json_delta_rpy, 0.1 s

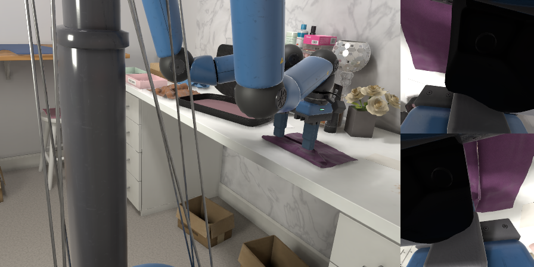R 450 -75 792, -1 0 -100, 100 1 -1, 0. L 447 40 792, -1 0 -100, -100 -1 1, 0. Base. Camera -302 -709 1126, 50 80 -32, 86 -51 6

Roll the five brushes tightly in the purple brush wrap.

{"right": {"position": {"x": -0.1, "y": 0.0, "z": -3.2}}, "left": {"position": {"x": -0.4, "y": -0.2, "z": -3.7}}}
